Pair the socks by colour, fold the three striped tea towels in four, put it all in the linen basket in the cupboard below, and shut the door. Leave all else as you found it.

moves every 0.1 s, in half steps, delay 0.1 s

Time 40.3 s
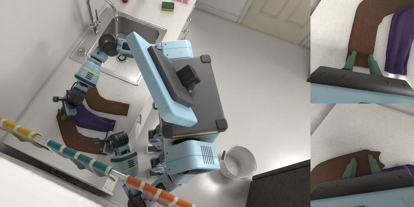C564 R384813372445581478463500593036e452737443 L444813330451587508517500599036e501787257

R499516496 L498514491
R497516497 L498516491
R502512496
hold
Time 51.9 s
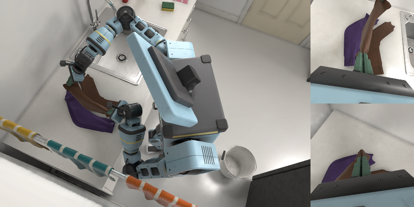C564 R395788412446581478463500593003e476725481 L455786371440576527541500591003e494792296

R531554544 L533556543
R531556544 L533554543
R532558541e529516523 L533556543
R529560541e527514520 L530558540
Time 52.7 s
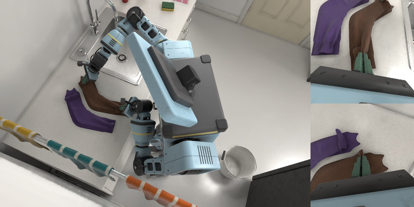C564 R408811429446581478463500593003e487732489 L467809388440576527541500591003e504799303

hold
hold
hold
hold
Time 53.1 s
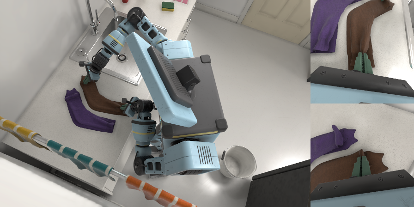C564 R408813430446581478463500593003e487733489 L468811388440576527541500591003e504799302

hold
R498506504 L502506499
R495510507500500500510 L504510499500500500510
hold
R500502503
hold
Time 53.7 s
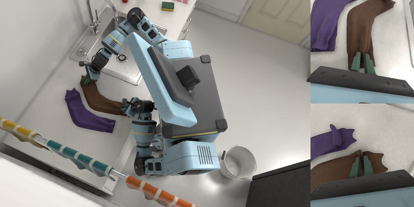C564 R408814431446581478463500593013e487733489 L468812388440576527541500591013e505800302

hold
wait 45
R500500500500500500512 L500500500500500500512
hold
hold
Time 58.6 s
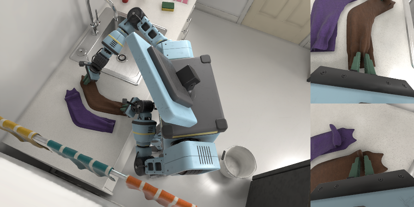C564 R408814431446581478463500593025e487733489 L468812388440576527541500591013e505800302

hold
hold
hold
hold
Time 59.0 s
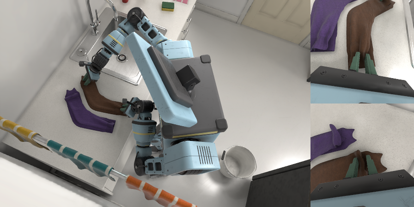C564 R408814431446581478463500593025e487733489 L468812388440576527541500591025e505800302

hold
R500500500500500500513 L500500500500500500513
hold
hold
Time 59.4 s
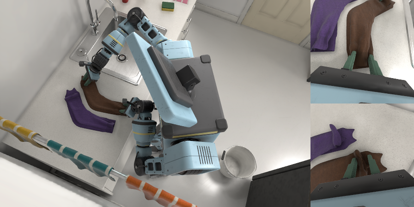C564 R408814431446581478463500593038e487733489 L468812388440576527541500591038e505800302

hold
R500498500 L500498500
R505482496 L501482494
R509462495 L501462492500500500503
R510454497500500500503 L501454492500500500503
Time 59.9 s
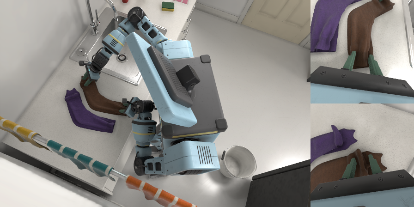C564 R409810430445581478463500593038e489732490 L468808387440576527541500591038e504799302

R510458497 L501458492500500500503
R509476498 L498476494
R502492499 L499492498
hold
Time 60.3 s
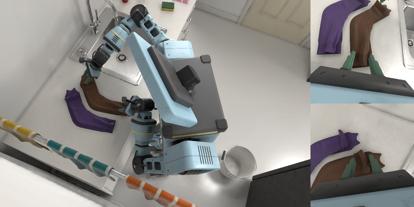C564 R410804430446581478463500593041e491730492 L468802386440576527542500591041e502798304

L500500500
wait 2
B497499501
B490496503
B481491507
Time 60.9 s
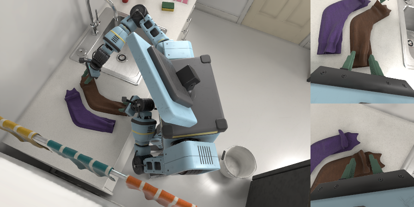C564 R410804430446581478463500593041e492730492 L469802386440576527541500591041e504798304

B471486511
B462482514
B454479516
B448476519
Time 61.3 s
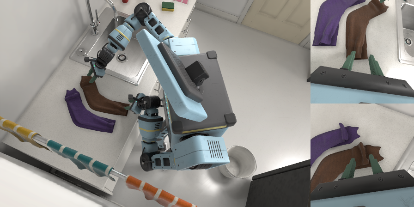C564 R421804433447581476460500592041e501730500 L481802392440576525538500592041e521798312

B444474521
B442472521
B441471521
B442472522
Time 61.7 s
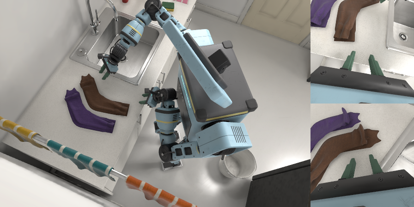C564 R440804440448581473454500589041e516730512 L502802403438576521532500595041e548798326

B444474521
R499500498 B448475519
B454478517
B461482515
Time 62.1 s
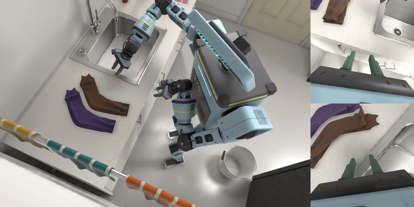C564 R458804449450581470449500586041e528730524 L522802415437575517526500596041e571798340

B469486512
B478490508
B488494504
hold
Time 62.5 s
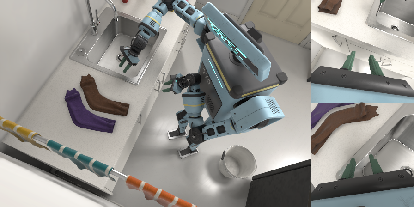C564 R466804453451581468446500584041e533730530 L532802422436575515523500597041e581798347

hold
hold
hold
hold
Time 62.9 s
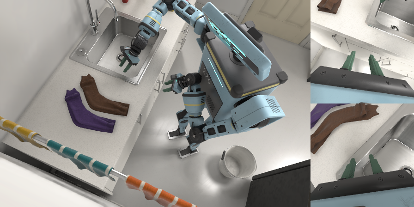C564 R466804453451581468446500584041e533730530 L531802421436576515523500597041e581798347

hold
hold
hold
L493510485501500504500
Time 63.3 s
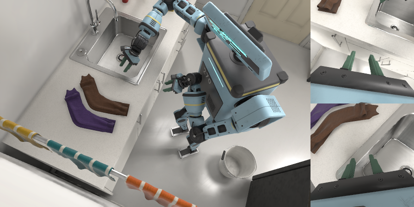C564 R466804453451581468446500584041e533730530 L531802421436576515523500597041e581798347

L486524467502498509500
L479538450503496513500
L474544441504496515500
L473550436503496516500
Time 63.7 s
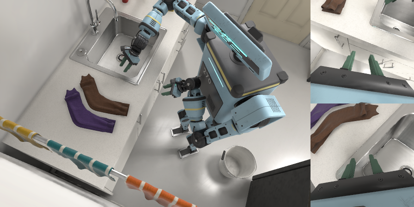C564 R466804453451581468446500584041e533730530 L528808414431570515521500598041e586800335

L473550436504496517500
L476552439504498517500e537498428
L477554441504498517500e536496434
L479556443503498516500e537494444
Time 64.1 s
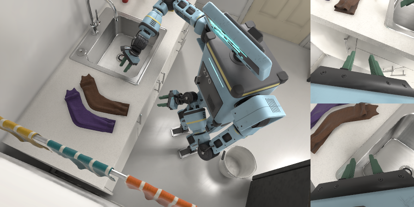C564 R466804453451581468446500584041e533730530 L522819400422561515519500598041e594800319

L483560444503500516500e539494450
L484560446504504515500
L489562449503504513500
L493546460500502510500
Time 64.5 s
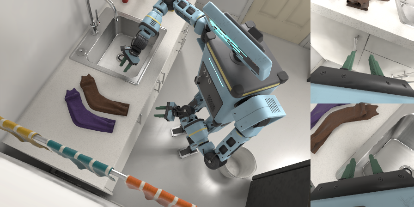C564 R466804453451581468446500584041e533730530 L518833388416551517520500598041e602799310

L496532473501502507500
L497518487
hold
hold
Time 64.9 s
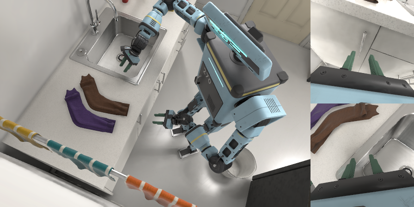C564 R466804453451581468446500584041e533730530 L518839383414547519521500598041e605799308

hold
L486508501
L470518504
L457528507
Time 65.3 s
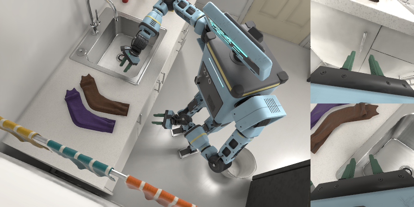C564 R466804453451581468446500584041e533730530 L514841383414547519521500598041e604799310

L445534509e463502528
L441536510e460500533
L442536511e461500537
L442532511
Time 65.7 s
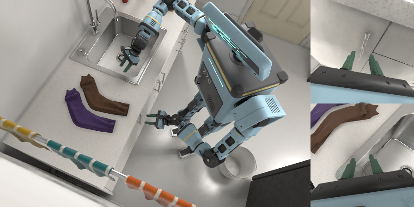C564 R466804453451581468446500584041e533730530 L502848385414547518521500598041e595800317

L445532512
L454524510
L469518507
L484508503
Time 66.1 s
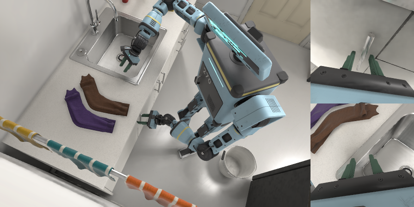C564 R466804453451581468446500584041e533730530 L492854388414547518521500598041e589800326

hold
hold
L500500500500500500460
hold
hold
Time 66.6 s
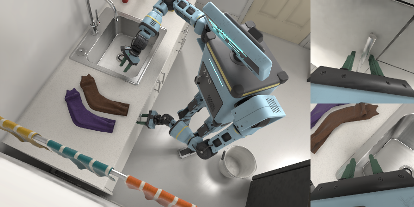C564 R466804453451581468446500584041e533730530 L491854388414547519521500598027e589800326

hold
hold
hold
L502500499
L509500495
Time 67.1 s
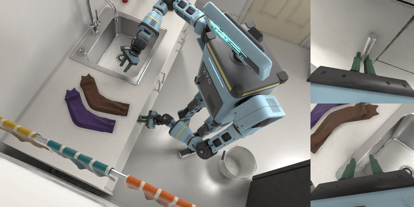C564 R466804453451581468446500584041e533730530 L491854388414547519521500598012e589800326

L516500492
L520500489
L521500488
L525500487
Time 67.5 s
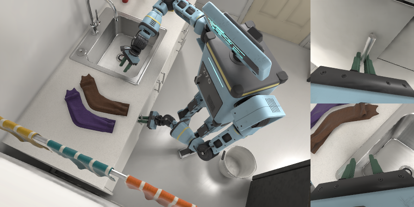C564 R466804453451581468446500584041e533730530 L494854386414547519521500598012e591800324

L529500484
L536500478
L544500474e530500465
L545500470e531498462
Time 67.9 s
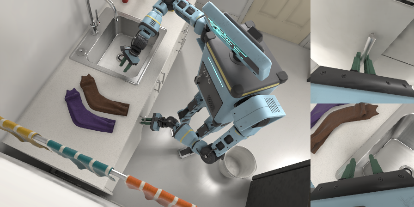C564 R466804453451581468446500584041e533730530 L501854382414547519522500598012e596801318

L545500470
L543500470
L540500470
L537500469
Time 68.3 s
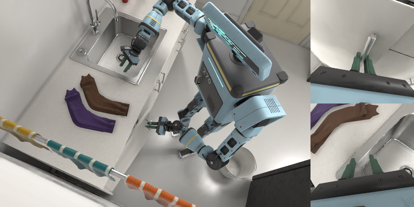C564 R466804453451581468446500584041e533730530 L510854376414547519522500598012e604800311

L534500472
L520500483
hold
hold
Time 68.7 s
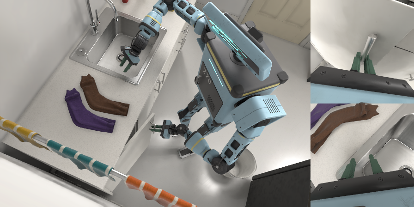C564 R466804453451581468446500584041e533730530 L515854372414547519521500598012e609800307

hold
hold
L517500486500500500506
L536500468e527488467
